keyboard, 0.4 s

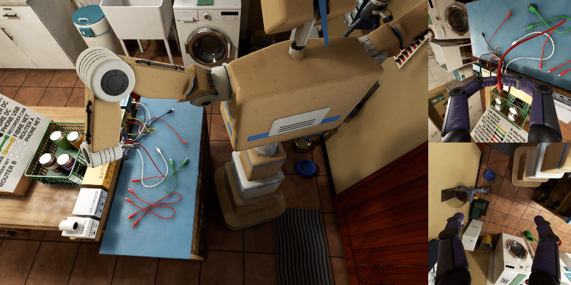R 594 636 850, 0 100 0, -97 0 -24, 126, tips 0 -74 146, 0 74 147. L -355 738 407, -4 81 58, 6 58 -81, 5, tips 0 11 129, 0 -11 130. Base. Camera 1077, -3 88 48, 100 3 0

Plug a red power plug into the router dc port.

R> a1 L> a42 f56 w61 k1 q1 j6 x5
